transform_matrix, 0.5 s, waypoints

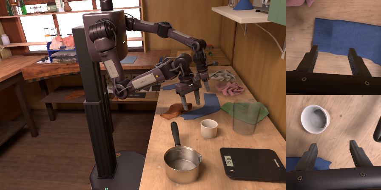R 504 -359 1043, 19 -5 -98, -84 -52 -14, 60. L 639 57 951, 26 0 -97, 0 -100 0, 56. Base. Camera 414 -1257 1514, -14 90 -42, 99 12 -7
right matrix: 0.507 -0.840 0.191 0.504 -0.850 -0.524 -0.047 -0.359 0.140 -0.138 -0.980 1.043; gripper: 0.060
left matrix: 0.966 0.005 0.259 0.639 0.005 -1.000 0.000 0.057 0.259 0.001 -0.966 0.951; gripper: 0.056
base: 0.000 0.000 0.000

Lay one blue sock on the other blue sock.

right matrix: 0.510 -0.843 0.173 0.506 -0.851 -0.524 -0.044 -0.329 0.128 -0.125 -0.984 1.040
left matrix: 0.965 0.005 0.261 0.640 0.005 -1.000 0.000 0.057 0.261 0.001 -0.965 0.948
